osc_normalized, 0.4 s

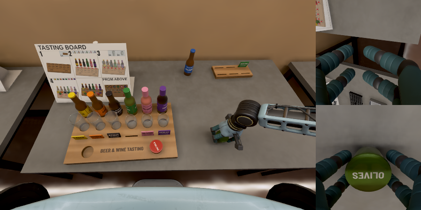R 342 -292 853, 0 -1 -100, -1 100 -1, 44, tips 19 -29 131, 19 31 131, -19 30 131, -19 -31 131. L 273 542 1054, 39 0 -92, -92 0 -39, 12, tips 19 1 128, 19 -27 131, -19 -27 131, -19 0 125. Base. Head 0 57. Camera 121 1 1467, 54 0 -84, 0 -100 0

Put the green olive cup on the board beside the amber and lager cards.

[0.000, 0.000, 0.000, 0.000, 0.000, 0.000, 0.33, 0.000, 0.003, -0.002, 0.000, -0.009, 0.001, 0.000, -0.006, 0.001, 0.000, 0.025, 0.000, 0.000, 0.000, 0.000, 0.000, 0.000, 0.000, 0.78, 0.000, 0.000, 0.000, 0.000, 0.000, 0.000, 0.000, 0.000, 0.000, 0.000, 0.000, 0.000, 0.000, 0.000, 0.000, 0.000, 0.000]
